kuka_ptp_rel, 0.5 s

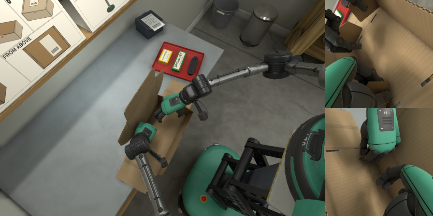R joints 47 27 -63 97 41 -61 15, 474 20 65, -2 -1 -100, 71 71 -2, 70, tips 15 4 124, 24 89 125, 6 89 125, -10 40 66, -21 39 59. L joints 43 40 -53 85 73 -58 -65, 518 150 23, 26 13 -96, -6 99 11, 0, tips 23 -40 124, 23 -55 125, 5 -45 121, -10 -44 56, -21 -42 50. Torso joints 313. Base. Camera 355 321 814, 20 -38 -90, -83 -55 5

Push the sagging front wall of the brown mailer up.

R: PTP_REL {A1 -4.08, A2 -1.43, A3 -1.48, A4 -3.66, A5 -5.22, A6 4.77, A7 1.70}
R: GRIP(70.4)
L: PTP_REL {A1 0.75, A2 1.08, A3 0.39, A4 1.99, A5 1.10, A6 -2.24, A7 -0.85}
